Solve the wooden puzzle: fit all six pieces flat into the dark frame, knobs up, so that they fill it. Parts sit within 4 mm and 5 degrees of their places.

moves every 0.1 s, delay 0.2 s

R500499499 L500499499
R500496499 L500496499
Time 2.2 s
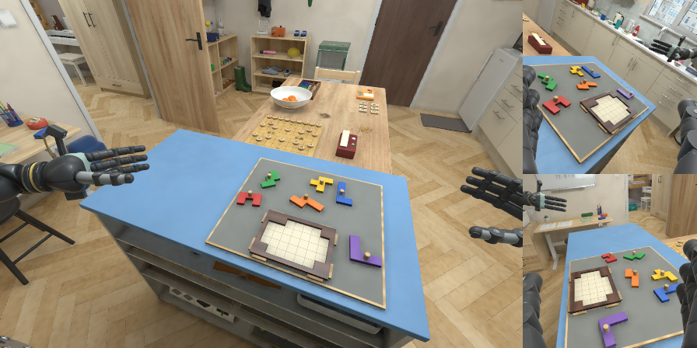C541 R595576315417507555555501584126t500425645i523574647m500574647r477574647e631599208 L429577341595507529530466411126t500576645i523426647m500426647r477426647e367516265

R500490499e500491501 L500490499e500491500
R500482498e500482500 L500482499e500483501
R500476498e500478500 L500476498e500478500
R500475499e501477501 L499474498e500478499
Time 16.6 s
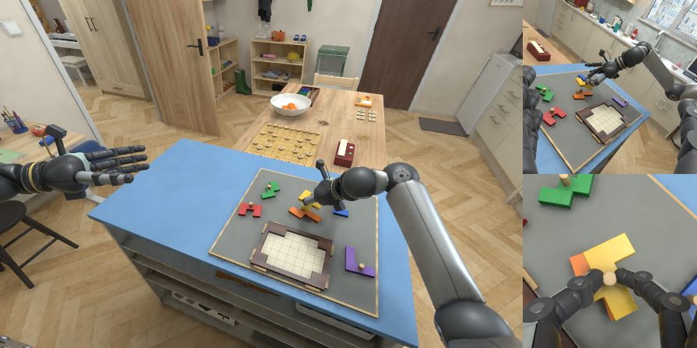C541 R540636376473579555587495549007t500486644i523599632m500511646r477599632e590609276 L429577341595507529530465411126t500576645i523426647m500426647r477426647e367516264

R497499491500484501500e513488501
R496499490500482501500
R496498491500481501500
R496499491500481500500e508485506
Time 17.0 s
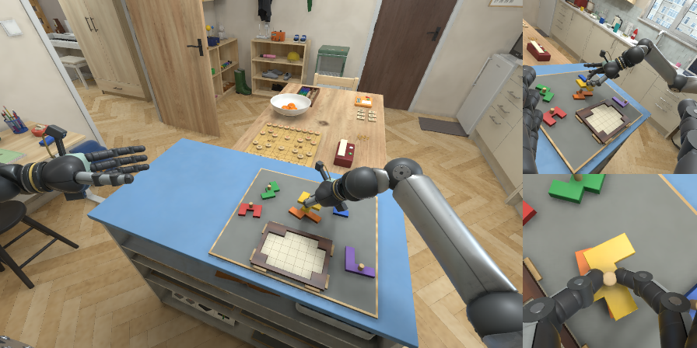C541 R538636373464579550578495563007t500486644i523599632m500511646r477599632e597603276 L429577341595507529530465411126t500576645i523426647m500426647r477426647e367516264

R496500490500481500500e512479507
R496499491500481500500e511475509
R496499491499482500500e508474510
R495498491500482501500e505474511
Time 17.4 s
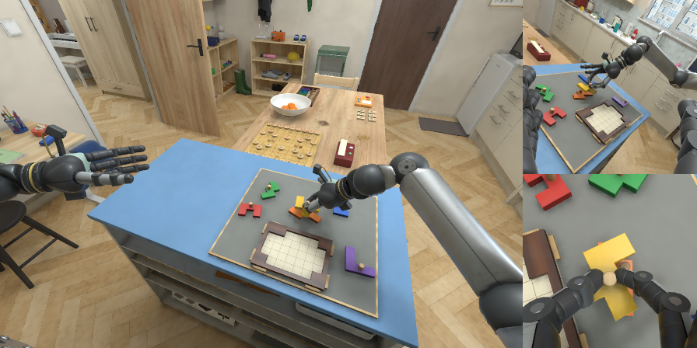C541 R536635370452579539557495582007t500486644i523599632m500511646r477599632e601595279 L429577341595507529530465411126t500576645i523426647m500426647r477426647e367516264

R496499491500481501500e503473511
R496499491500481500500e499472513
R495499491500482500500e495474514
R494499490500481500500e492472515
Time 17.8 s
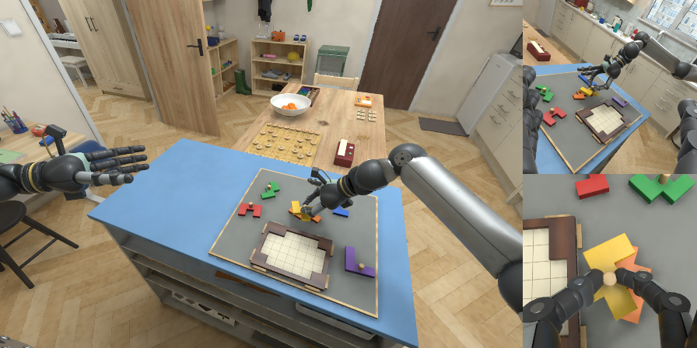C541 R533635366443578523532495595007t500486644i523599632m500511646r477599632e603584283 L429576341595507529530466411126t500576645i523426647m500426647r477426647e367516264

R495499490499482500500e489471515
R495498491499482500500e483474516
R494499490500481500500e480476516
R493499490500482500500e478475515
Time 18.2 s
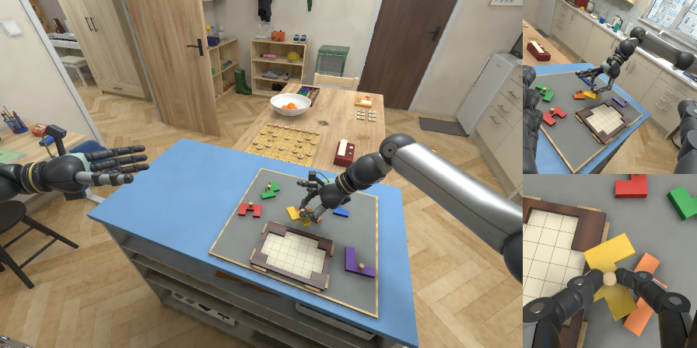C541 R530635362438579506505496600007t500486644i523599632m500511646r477599632e599572289 L429577341595507529530465411126t500576645i523426647m500426647r477426647e367516264

R493499490500482500500e474475516
R493499489500482500500e471479515
R493499488500482500500e469481514
R492499487500481500500e464483513
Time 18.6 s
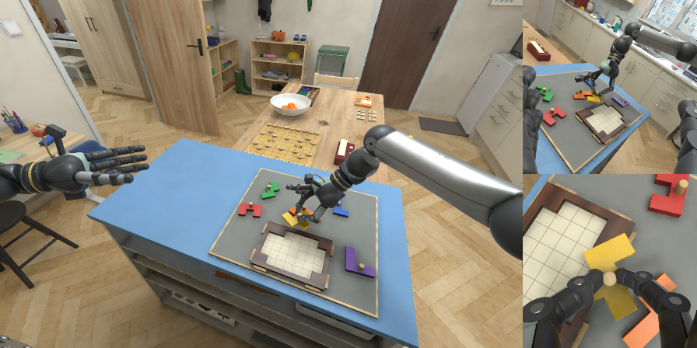C541 R527635358439578489477495597007t500486644i523599632m500511646r477599632e589562295 L429576341595507529530466411126t500576645i523426647m500426647r477426647e367516264

R491499487500481500500e462483512
R490500486500482499500e463486509
R491501485500482499500e463490508
R492504486500484500500 L501499498
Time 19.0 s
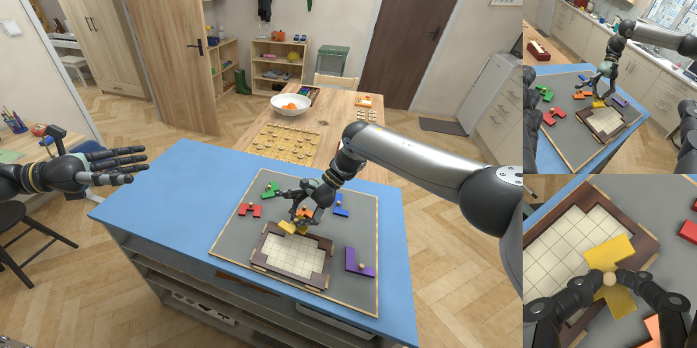C541 R523636353444578473450495587007t500486644i523599632m500511646r477599632e576555300 L429577340595507529530465411126t500576645i523426647m500426647r477426647e367516264

R493507488500488500500
R495512490500493500500
R497514493
R499511496
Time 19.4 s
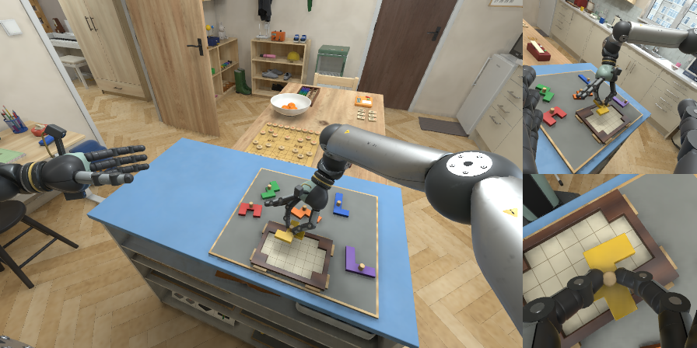C541 R520638348452579462433495574007t500486644i523599632m500511646r477599632e567554301 L429576340595507529530465411126t500576645i523426647m500426647r477426647e368516264

R500505498
R500502498
hold
R501500498
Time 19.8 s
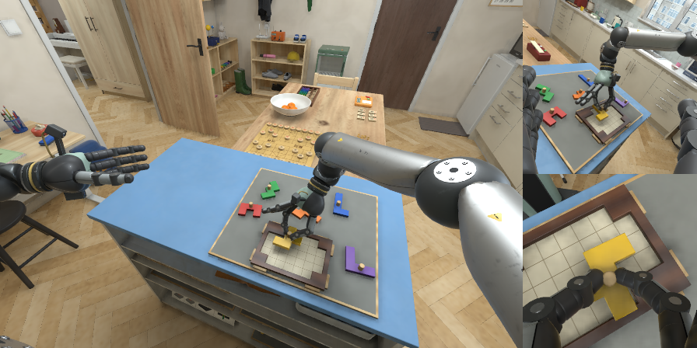C541 R519642347452579461433495574007t500486644i523599632m500511646r477599632e566556301 L429576340595507529530465411126t500576645i523426647m500426647r477426647e367516264

hold
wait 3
R500499497
hold
R501499497
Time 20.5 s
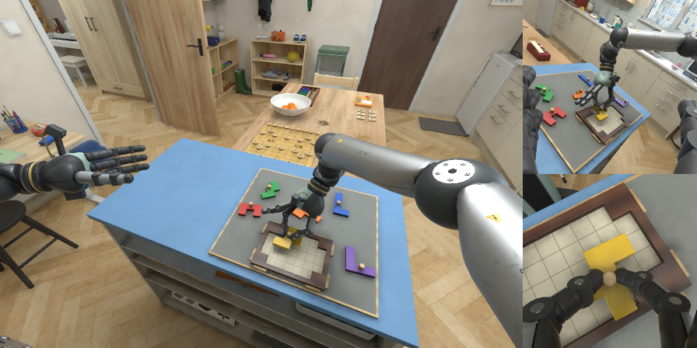C541 R519643347452579461433495574007t500486644i523599632m500511646r477599632e566557301 L429576340595507529530465411126t500576645i523426647m500426647r477426647e367516264

hold
hold
R500499498
R499500498500498501500
R499501498501496502500
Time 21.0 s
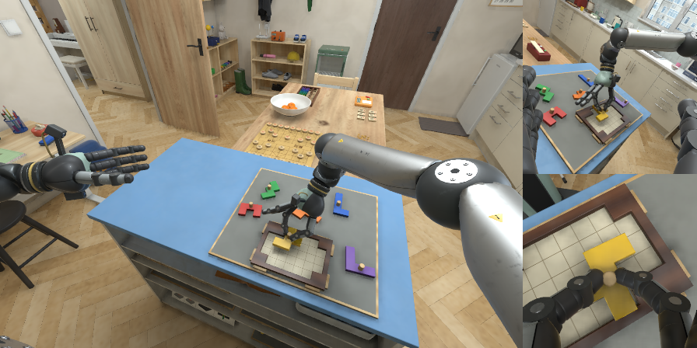C541 R519643347452579461433495574007t500486644i523599632m500511646r477599632e566557301 L429576340595507529530465411126t500576645i523426647m500426647r477426647e367516264

R499501498501496501500
R500501497
R500502498500500500500
R501503498
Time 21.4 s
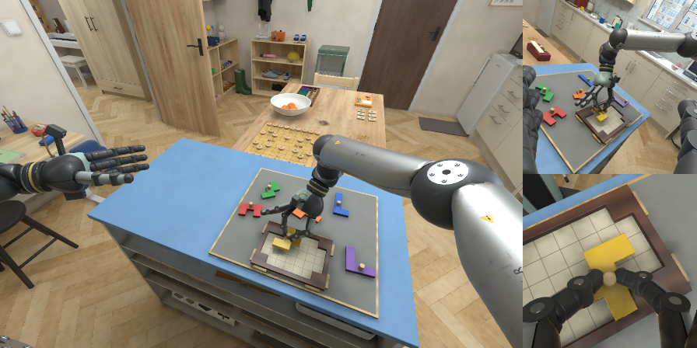C541 R518643346453578459429494570007t500486644i523599632m500511646r477599632e564557302 L429576340595507529530465411126t500576645i523426647m500426647r477426647e367516264

R501504498
R501505498
R500504498
R500503499
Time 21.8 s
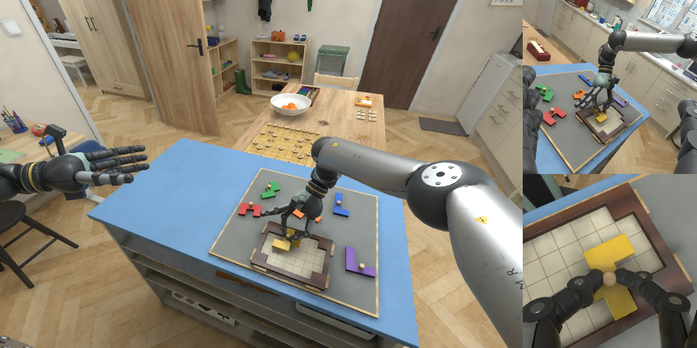C541 R519645347453578460430494571007t500486644i523599632m500511646r477599632e563558302 L429576340595507529530465411126t500576645i523426647m500426647r477426647e367516264

R500502500
R500501499
R500500498
hold
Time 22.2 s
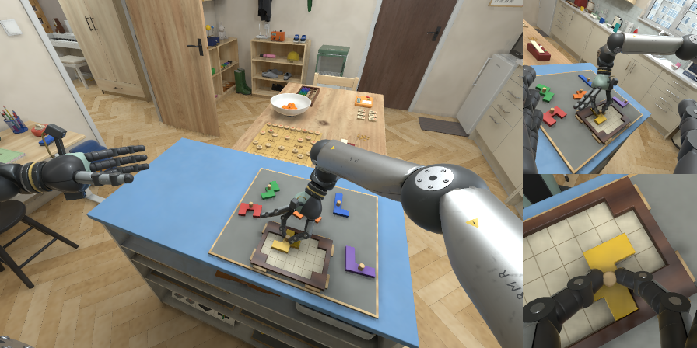C541 R518647347453578459430494571007t500486644i523599632m500511646r477599632e562560302 L429576340595507529530465411126t500576645i523426647m500426647r477426647e367516264

hold
Rt500510496i500502498m500484493r500502498
Rt500499500i500501500m500499500r500501500
Rm500501500
Ri500501499r500501499
R501498498t500499500i500500501r500500501
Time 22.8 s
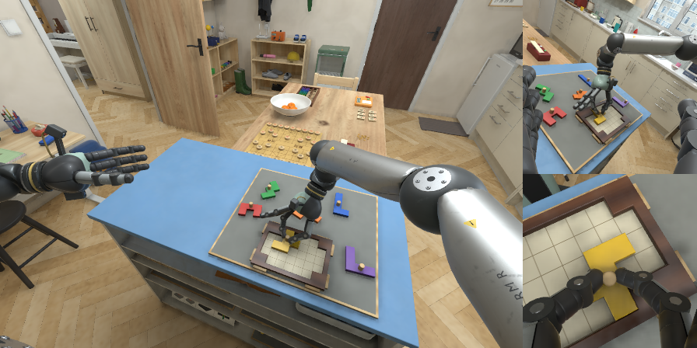C541 R518647347453578460430494571010t500485644i523598633m500512647r477598633e562560302 L429576340595507529530465411126t500576645i523426647m500426647r477426647e367516264

Ri500501500m500500499r500501500
Rt500496500m500503500
R500499498m500503500
Ri500499501r500499501
